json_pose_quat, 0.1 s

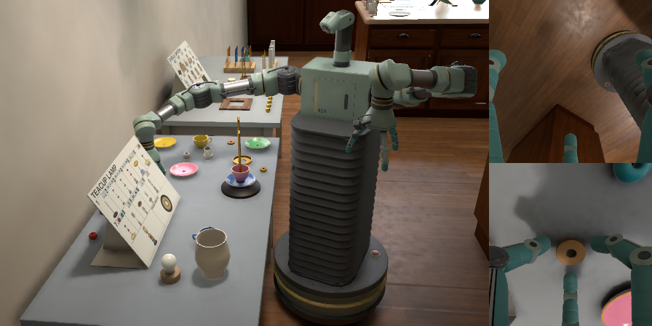R 488 -631 760, 0 0 -100, -99 14 0, 51, tips 0 -34 147, 29 17 147, -29 17 147. L 503 257 1071, 0 0 -100, 0 -100 0, 142, tips 0 82 147, 71 -41 147, -71 -41 147. Base. Camera 1780 495 1704, -78 -42 -47, -46 89 -3
{"right": {"position": [0.488, -0.631, 0.760], "rotation": [0.001, 0.654, -0.757, 0.002], "gripper": 0.051, "thumb": [0.000, -0.034, 0.147], "index": [0.029, 0.017, 0.147], "middle": [-0.029, 0.017, 0.147]}, "left": {"position": [0.503, 0.257, 1.071], "rotation": [0.000, -1.000, 0.000, 0.001], "gripper": 0.142, "thumb": [0.000, 0.082, 0.147], "index": [0.071, -0.041, 0.147], "middle": [-0.071, -0.041, 0.147]}, "base": [0.000, 0.000, 0.000]}

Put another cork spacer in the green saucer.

{"right": {"position": [0.487, -0.631, 0.753], "gripper": 0.034, "thumb": [0.000, -0.022, 0.147], "index": [0.019, 0.011, 0.147], "middle": [-0.018, 0.011, 0.147]}, "left": {"rotation": [0.000, -1.000, 0.000, 0.000]}}
